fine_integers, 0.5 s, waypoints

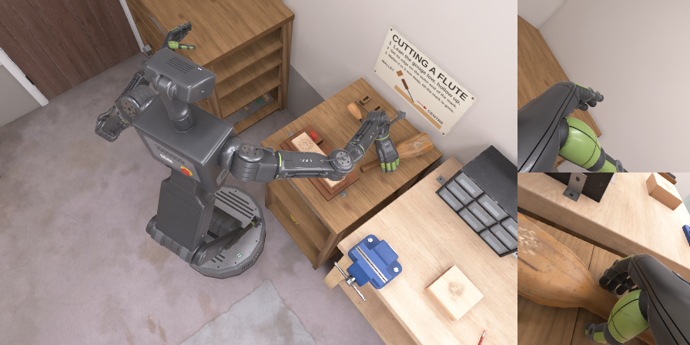R 492 -601 869, 11 -8 -99, -55 -84 0, 57, tips 15 11 125, 21 82 125, 4 83 125, -13 83 122, -28 85 109. L 458 343 1097, 71 -71 5, -70 -71 -10, 96, tips 15 12 123, 21 -106 124, 4 -106 125, -13 -107 122, -28 -104 102. Base. Camera -367 -550 2278, 34 24 -91, 53 -84 -2
49241,-60130,86859,29625,-8853,2025,5659,1527,1091,12459,2131,8246,12534,397,8255,12536,-1252,8278,12156,-2756,8472,10886,45787,34300,109706,17001,-8087,18663,9600,1502,1198,12309,2111,-10565,12424,398,-10619,12530,-1256,-10690,12154,-2815,-10437,10222,0,0,0

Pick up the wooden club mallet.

49334,-60118,86844,29717,-8755,2009,4604,1527,1591,12459,2131,7746,12535,397,7754,12536,-1252,7778,12156,-2756,7872,10886,45760,34295,109705,16988,-8084,18674,9600,1500,1195,12310,2112,-10562,12425,398,-10615,12531,-1257,-10692,12153,-2816,-10436,10223,-37,-19,-1
